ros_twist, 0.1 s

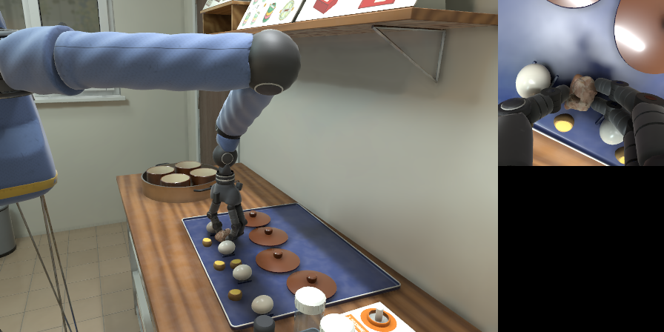R 604 -324 32, 0 0 -100, 17 -98 0, 31, tips 0 -27 177, 15 28 178, -15 25 178. Base. Camera -81 -1188 599, 64 71 -29, 74 -67 2

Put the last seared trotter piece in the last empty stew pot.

twist: {linear: {x: 0.003, y: 0.014, z: 0.156}, angular: {x: 0.01, y: 0.01, z: -0.04}}
gripper: {position: 0.016}
thumb: {thumb_x: 0.000, thumb_y: 0.000, thumb_z: 0.000}
index: {index_x: 0.000, index_y: 0.000, index_z: 0.000}
middle: {middle_x: 0.000, middle_y: -0.009, middle_z: 0.001}
cmd_vel: {linear: {x: 0.000, y: 0.000}, angular: {z: 0.00}}
